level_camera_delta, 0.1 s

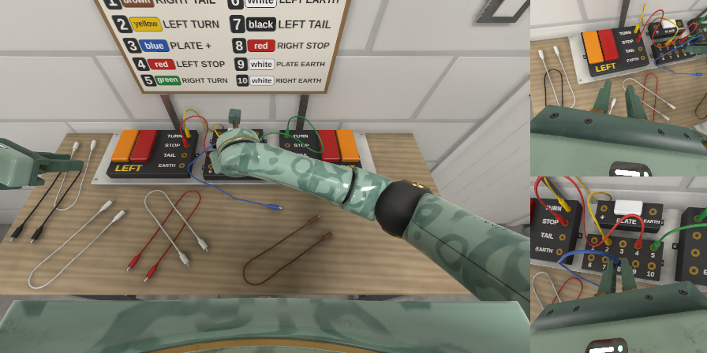R -81 507 380, -17 81 55, 94 -3 33, 11. L -396 390 284, 25 79 55, 91 0 -42, 26. Base. Head 0 57. Camera 606, 0 84 54, 100 0 0

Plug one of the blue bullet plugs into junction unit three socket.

R499514534501499500489 L500500500 B500500500
